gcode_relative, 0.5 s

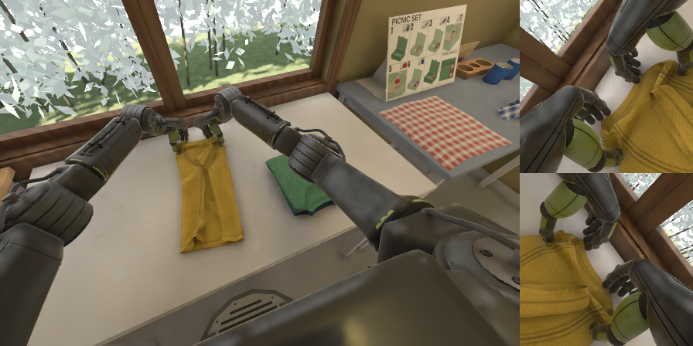R 686 -62 16, -1 -1 -100, 89 46 -2, 55, tips 14 11 124, 21 81 125, 4 82 125, -13 82 122, -28 84 109. L 697 55 18, 0 -1 -100, -90 43 -1, 52, tips 14 -13 124, 21 -80 125, 4 -80 125, -13 -80 122, -27 -82 110. Base. Head -20 52. Camera 93 -26 546, 58 -21 -79, -34 -94 0

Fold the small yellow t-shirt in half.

T1 G91 G1 X-0.1 Y0.3 Z-0.9 A0.0 B0.0 C0.0 S54.4
T1 M100 (thumb) 0.6 0.2 0.9
T1 M100 (index) -0.1 0.7 0.9
T2 G91 G1 X0.0 Y0.0 Z-3.0 A0.0 B0.0 C0.0 S52.1
T2 M100 (thumb) 1.0 -0.3 1.0
